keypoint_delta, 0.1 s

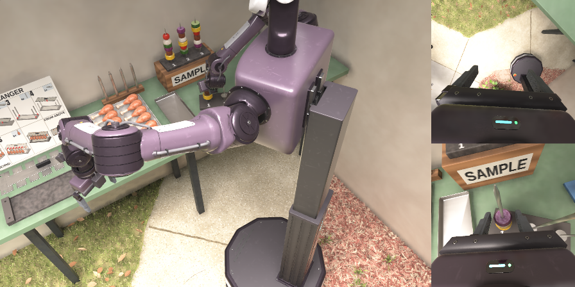R -117 1140 1339, -25 71 66, 93 0 36, 54. L -428 952 633, 0 100 0, 50 0 86, 110. Base. Camera 1245, -5 76 65, 100 7 0

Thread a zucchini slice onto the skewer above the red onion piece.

R507495483499499501499500501 L500500500 B500500500
